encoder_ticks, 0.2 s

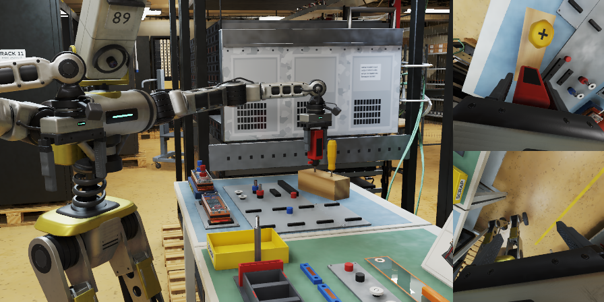R joints -8 104 32 135 -63 96 -129, 272 -297 230, 0 0 -100, 0 -100 0, 110. L joints 109 68 -112 42 -82 92 -56, 418 641 157, 0 0 -100, -48 -88 1, 62. Torso joints 431. Base. Camera 956 -863 424, -51 84 -17, 86 51 -2
1953,3236,2415,3579,1328,3140,582,110,3286,2825,773,2526,1116,3098,1408,62,431,0,0,2048

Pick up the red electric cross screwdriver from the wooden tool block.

1952,3236,2415,3579,1328,3140,582,110,3281,2828,773,2530,1118,3092,1410,62,431,0,0,2048
